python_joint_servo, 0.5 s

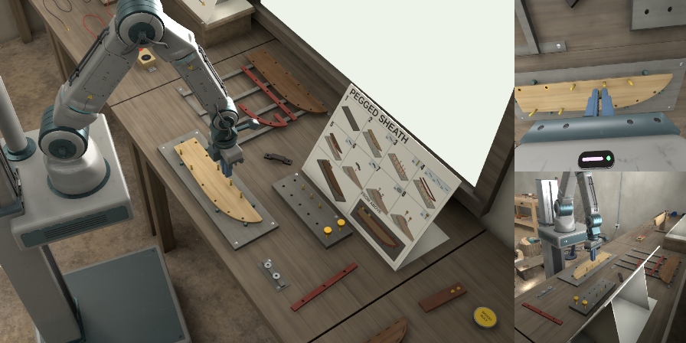R joints 14 31 4 127 -6 21 -17, 447 -69 873, 0 0 -100, 22 -98 0, 5. Torso joints 553. Base. Camera 128 -1191 2190, 23 62 -75, 94 -35 -1
arm.servo_j([0.239, 0.547, 0.073, 2.222, -0.112, 0.373, -0.293])
arm.gripper.move(0.005)
torso.move(0.553)
base.move(0.000, 0.000, 0.000)

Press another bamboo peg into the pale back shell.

arm.servo_j([0.191, 0.522, 0.042, 2.436, -0.125, 0.188, -0.252])
arm.gripper.move(0.000)
